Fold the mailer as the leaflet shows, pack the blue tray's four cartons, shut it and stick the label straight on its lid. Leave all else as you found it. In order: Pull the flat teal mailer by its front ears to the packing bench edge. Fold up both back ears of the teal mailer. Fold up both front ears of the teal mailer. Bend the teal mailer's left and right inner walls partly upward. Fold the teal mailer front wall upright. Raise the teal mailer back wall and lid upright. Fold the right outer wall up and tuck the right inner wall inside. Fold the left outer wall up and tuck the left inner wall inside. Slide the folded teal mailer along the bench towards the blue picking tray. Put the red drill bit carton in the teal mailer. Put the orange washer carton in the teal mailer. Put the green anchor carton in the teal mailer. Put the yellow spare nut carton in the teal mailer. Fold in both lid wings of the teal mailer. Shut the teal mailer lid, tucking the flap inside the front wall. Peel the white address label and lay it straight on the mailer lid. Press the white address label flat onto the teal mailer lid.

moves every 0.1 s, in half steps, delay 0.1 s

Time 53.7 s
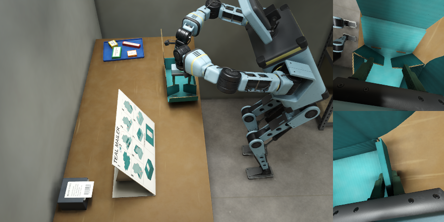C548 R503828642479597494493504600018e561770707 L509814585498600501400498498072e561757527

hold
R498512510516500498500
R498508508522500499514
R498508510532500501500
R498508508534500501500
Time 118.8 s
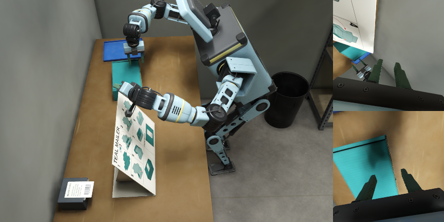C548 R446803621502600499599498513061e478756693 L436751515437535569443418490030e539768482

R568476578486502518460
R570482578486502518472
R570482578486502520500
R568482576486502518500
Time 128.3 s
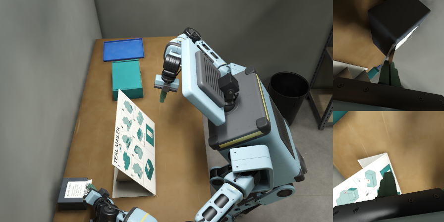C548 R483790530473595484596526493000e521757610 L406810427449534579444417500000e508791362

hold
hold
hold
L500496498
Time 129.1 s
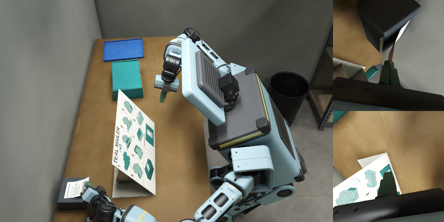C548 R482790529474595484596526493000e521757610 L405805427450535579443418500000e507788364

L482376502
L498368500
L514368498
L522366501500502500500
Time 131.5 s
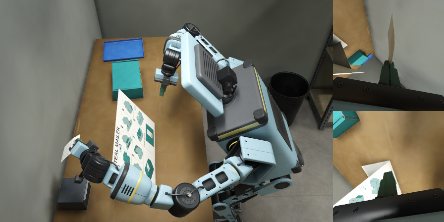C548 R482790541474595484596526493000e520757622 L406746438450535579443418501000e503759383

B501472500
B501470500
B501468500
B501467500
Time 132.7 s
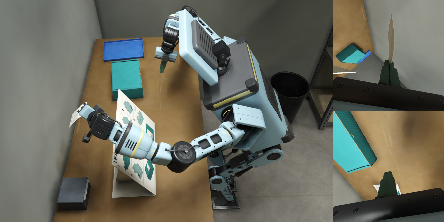C548 R482790587473595484596526493000e520757666 L406746484450535579443418501000e502759426

B502460501
B502460501
B502461500
B501462499
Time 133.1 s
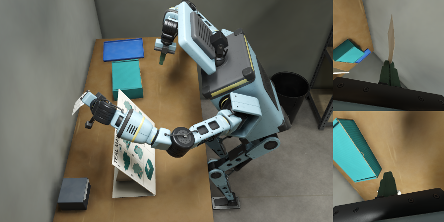C548 R481790602474595484596526493000e519757683 L406746499450535579443418501000e502759444

B501462500
B501463500
B502464500
B502466500
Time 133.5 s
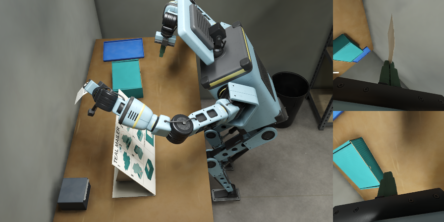C548 R481790621474595484596526493000e519757699 L406746518450535579443418501000e502759460

B501468500
B501470500
B501471500
B501473500
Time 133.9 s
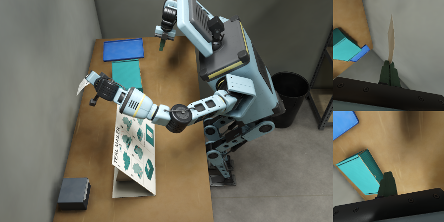C548 R481790634473595484596526493000e519757713 L406746531450535579443418501000e502759474

B501475500
B501477500
B501480500
B501483500
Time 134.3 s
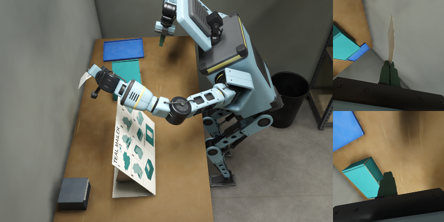C548 R481790645474595484596526493000e519757724 L405746542450535579443418501000e502759485

B501485500
B501488500
B500491500
B500493500
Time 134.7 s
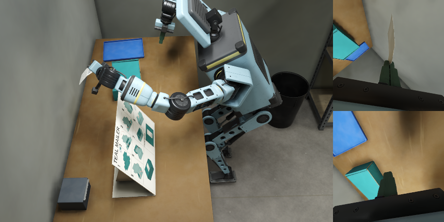C548 R481790651474595484596526493000e519757731 L405746548450536579443418501000e501759492

hold
hold
hold
hold
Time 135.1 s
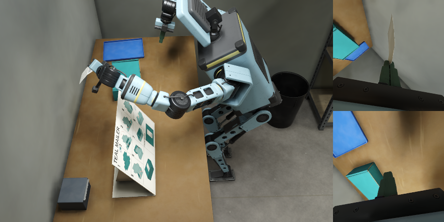C548 R481790652474595484596526493000e519757733 L405746549450535579443418501000e501759494

hold
hold
R472502495500498500500 L515504528500498500500
R442506491500496500500 L531508557500496500500
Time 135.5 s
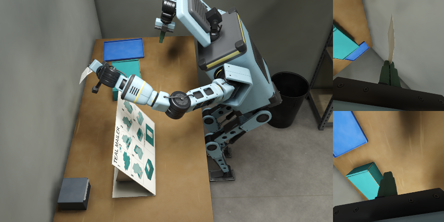C548 R480790652473595484596526493000e519757733 L405746550450535579443418500000e501759494

R414510486500494500500 L544514585500494500500
R396510483500492500500 L553516601500492500500
R388510481500492500500e451506453 L559516610500492500500
R388510481500492500500e453502449 L559516610500492500500e512460504
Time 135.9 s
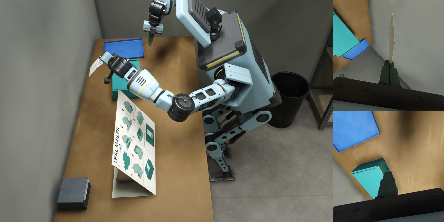C548 R464792649475595483597525497000e511759727 L413749566446535577443418498000e505758489

R388508481500492502500e453502445 L559518610500494500500e508450516
R390510483500492502500 L559520610500494498500e503444528
R390510483500492502500 L555530605500494498500e493456536
R392510483500492502500 L550544599500494498500e485468540
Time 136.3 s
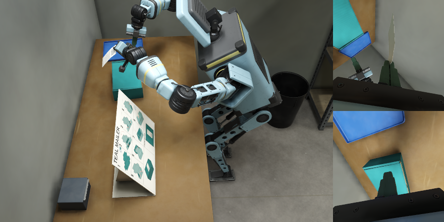C548 R438794644476595481597525504000e501760715 L427754592442535573443418495000e507749492

R410508484500494502500 L534572581e469508533
R432506488500496502500 L520598565e457544527
R462504493 L509616552e451570525
L505612544e455582521
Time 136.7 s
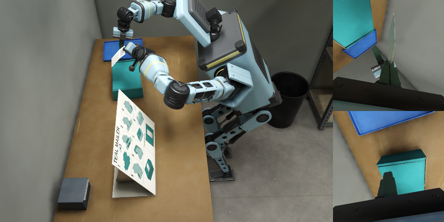C548 R421796641477595480597525507000e493761701 L434771609440536572443418493000e501749500

L503594534e466572519
R500498502500500500500 L501568524e476560515
R500498500 L502536514e488530510
L500514504
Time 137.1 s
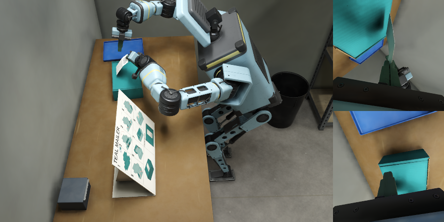C548 R420796641477595480596525508000e493761699 L434789616440536572443418493000e493764504

hold
hold
L498514500
L498532500
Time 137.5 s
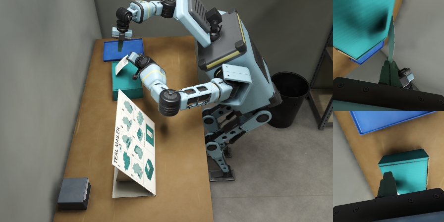C548 R420796641477595480596525508000e493761699 L434790616440535572443418493000e493766504

L508544500
L520546502
L524546503e498540498
L522542503e500538496
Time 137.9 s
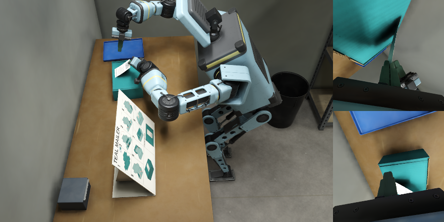C548 R420796641477595480596525508000e493761699 L436798616440536572443418493000e492773504

L514528500e500526500
Le500510500
hold
hold
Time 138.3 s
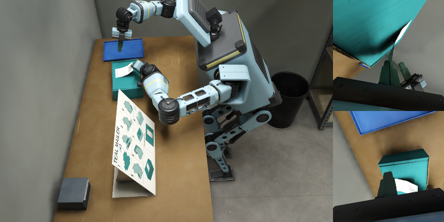C548 R420796641477595480596525508000e493761699 L439804617440535572443418493000e492778503

R497502470 L504500502
R494508436 L506500504
R490514404
R489520390 L502500500
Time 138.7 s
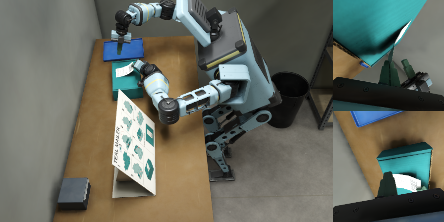C548 R419797632477595480596525508000e491761694 L440804617440535572443418493000e492779503

R489536396
R490554416
R493562454
R496558484
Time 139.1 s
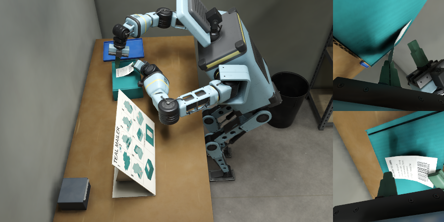C548 R418806612477595480597525508000e487764677 L440804617440535572443418493000e492779503

R498544500 L500500502
R500526502
R500514502
L504498502502500500513
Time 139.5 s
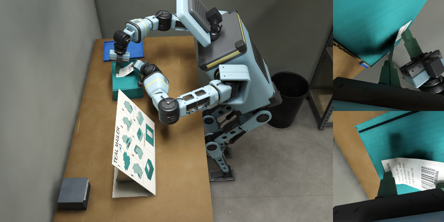C548 R417812611476595480596526507000e486768676 L440804617440536572443418493000e492779504

L508494502
L514490500
L534484503e502488498
R500510502 L556478501498498498500e504480492
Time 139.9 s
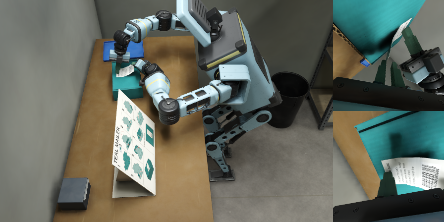C548 R417812611476595480596526507000e486769677 L442802617440535572443418492013e492779503

R500496502 L565468480492490496500e510462482
R506484502 L555462447484482494500
R526488505 L532472411474470489500
R546502505 L511484384464458487500
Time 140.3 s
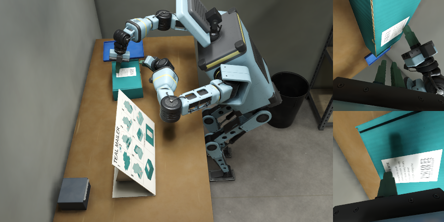C548 R418811612477595480596525508000e486768677 L455795610435542563441419493013e494771500

R536520505 L501492372460454485500e537430473
R514522502 L499492370460452483500e534434481
R502500500 L499492366460452483500e532446483
R508486500 L499490370460454483500e528456487
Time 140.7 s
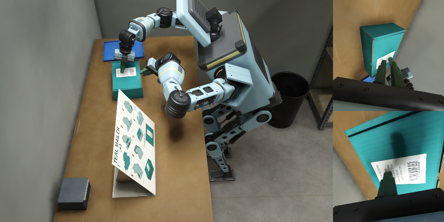C548 R424813613475595480596526507000e487768683 L456793583425562524435424493013e502758494

R528488503 L501492392468460485500e520468494
R544502505 L504492424476470489500e512478496
R534518505 L501496460486484496500
R514522502 L498500486
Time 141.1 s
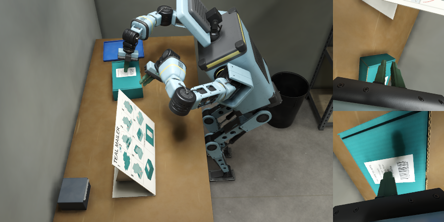C548 R430812613476595480596526508000e488767687 L457791563429570492430429491013e507751491

R504500500
R508486500
R528490503
R544502505e509492528
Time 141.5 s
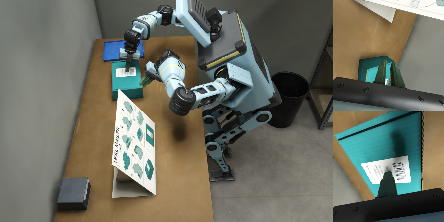C548 R432811613476595480596526508000e488767689 L456791562430570491430429491013e507750491

R534518505e507498524
R514524502
R502518500
hold
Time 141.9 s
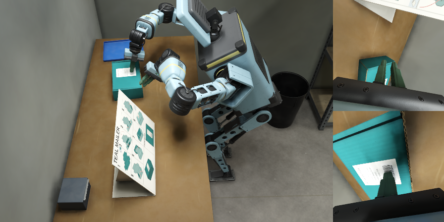C548 R438813614475595479596527507000e490766693 L456791562429570491430429491013e507750491

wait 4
L498500502
hold
hold
hold
R502494500 L498500500500500498540
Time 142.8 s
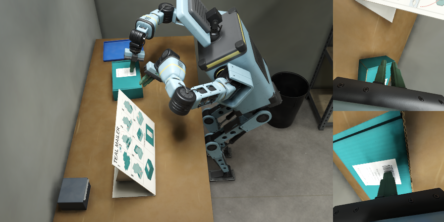C548 R438813614475595480596527507000e490766693 L456791562429570491430429491013e507750492

R504466504 L498500500500500498540
R506430520502498500500 L500498500500500500540
R507408544504500502540 L502498500500500502530
R512426578506500504540
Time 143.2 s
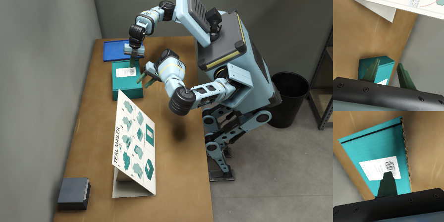C548 R439803617476595481596526508000e490763694 L456791562430571491430429491052e507750492

R517456606510500506540
R519476623512500506540
R521480627512500506532e554490587
R521482625512502506500e558494583
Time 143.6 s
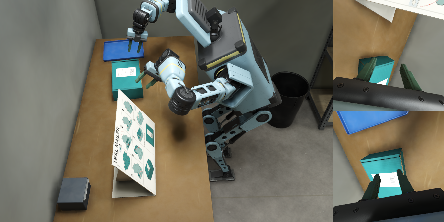C548 R442794640471595487595530510049e498758709 L456791563430570491430429491060e507750491

R521482619512502506500e558498575
R516488596510500506500
R510492570508500504500
R505496536
